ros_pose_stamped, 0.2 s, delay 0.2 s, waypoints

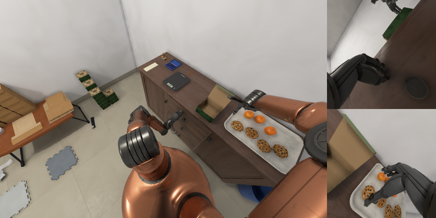R 592 8 987, 0 0 -100, 100 0 0, 81, tips 13 -10 103, 18 89 104, 3 90 105, -11 90 102. L 456 288 721, 95 -1 -30, -30 0 -95, 10, tips 13 -27 105, 19 -49 105, 5 -51 105, -8 -34 55. Camera 25 51 1545, 36 39 -85, 74 -67 0
right_pose: {position: {x: 0.5925, y: 0.0079, z: 0.9874}, orientation: {x: -0.707, y: -0.707, z: 0.000, w: 0.000}}
right_gripper: {position: 0.0806}
right_thumb: {thumb_x: 0.0125, thumb_y: -0.0103, thumb_z: 0.1033}
right_index: {index_x: 0.0178, index_y: 0.0890, index_z: 0.1043}
right_middle: {middle_x: 0.0033, middle_y: 0.0896, middle_z: 0.1053}
right_ring: {ring_x: -0.0106, ring_y: 0.0899, ring_z: 0.1022}
left_pose: {position: {x: 0.4556, y: 0.2876, z: 0.7214}, orientation: {x: -0.568, y: 0.571, z: -0.423, w: 0.415}}
left_gripper: {position: 0.0103}
left_thumb: {thumb_x: 0.0128, thumb_y: -0.0271, thumb_z: 0.1049}
left_index: {index_x: 0.0194, index_y: -0.0493, index_z: 0.1048}
left_middle: {middle_x: 0.0053, middle_y: -0.0507, middle_z: 0.1050}
left_ring: {ring_x: -0.0083, ring_y: -0.0337, ring_z: 0.0550}

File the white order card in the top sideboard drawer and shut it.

right_pose: {position: {x: 0.5939, y: 0.0080, z: 0.9868}, orientation: {x: -0.707, y: -0.707, z: 0.000, w: 0.001}}
left_pose: {position: {x: 0.4647, y: 0.2875, z: 0.7209}, orientation: {x: -0.571, y: 0.572, z: -0.420, w: 0.413}}
left_gripper: {position: 0.0151}
left_thumb: {thumb_x: 0.0129, thumb_y: -0.0272, thumb_z: 0.1049}
left_index: {index_x: 0.0214, index_y: -0.0573, index_z: 0.1071}
left_middle: {middle_x: 0.0053, middle_y: -0.0536, middle_z: 0.1067}
left_ring: {ring_x: -0.0083, ring_y: -0.0334, ring_z: 0.0542}
